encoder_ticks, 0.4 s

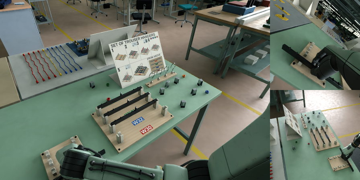R joints -80 10 87 -27 -70 47, 246 529 39, 0 0 -100, 81 59 0, 4, tips 19 45 148, 30 68 150, 8 68 149, -14 48 75. Torso joints 769. Base. Camera -66 297 709, 77 -3 -63, -2 -100 2
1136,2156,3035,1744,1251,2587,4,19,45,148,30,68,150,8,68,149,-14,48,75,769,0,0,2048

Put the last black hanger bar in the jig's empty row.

1138,2154,3084,1752,1210,2564,0,23,67,139,28,57,145,7,58,144,-14,49,70,769,0,0,2048
